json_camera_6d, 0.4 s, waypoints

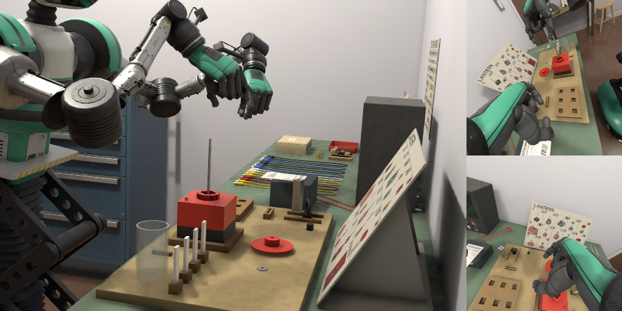R -9 -117 1307, 13 86 50, 90 11 -43, 34, tips 15 13 124, 15 81 125, 7 43 74, -10 40 66, -21 39 60. L 27 -93 1545, -21 97 15, -23 -19 95, 16, tips 17 -25 107, 17 -69 108, 6 -44 74, -10 -40 66, -21 -39 60. Base. Camera 438, 4 -98 -19
{"right": {"position": [-0.009, -0.117, 1.307], "rotation": [0.426, -0.502, 0.753, 0.895, 0.113, -0.431], "gripper": 0.034, "thumb": [0.015, 0.013, 0.124], "index": [0.015, 0.081, 0.125], "middle": [0.007, 0.043, 0.074], "ring": [-0.010, 0.040, 0.066], "little": [-0.021, 0.039, 0.060]}, "left": {"position": [0.027, -0.093, 1.545], "rotation": [-0.951, -0.167, -0.260, -0.227, -0.193, 0.955], "gripper": 0.016, "thumb": [0.017, -0.025, 0.107], "index": [0.017, -0.069, 0.108], "middle": [0.006, -0.044, 0.074], "ring": [-0.010, -0.040, 0.066], "little": [-0.021, -0.039, 0.060]}, "base": [0.000, 0.000, 0.000]}

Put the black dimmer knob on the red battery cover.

{"right": {"position": [0.039, -0.063, 1.374], "rotation": [0.584, -0.525, 0.618, 0.778, 0.146, -0.611], "gripper": 0.034, "thumb": [0.015, 0.013, 0.124], "index": [0.015, 0.081, 0.126], "middle": [0.007, 0.043, 0.074], "ring": [-0.010, 0.040, 0.066], "little": [-0.021, 0.039, 0.059]}, "left": {"position": [0.027, -0.093, 1.545], "rotation": [-0.951, -0.167, -0.260, -0.227, -0.192, 0.955], "gripper": 0.016, "thumb": [0.017, -0.025, 0.107], "index": [0.017, -0.068, 0.108], "middle": [0.006, -0.044, 0.074], "ring": [-0.010, -0.040, 0.066], "little": [-0.021, -0.039, 0.059]}, "base": [0.000, 0.000, 0.000]}
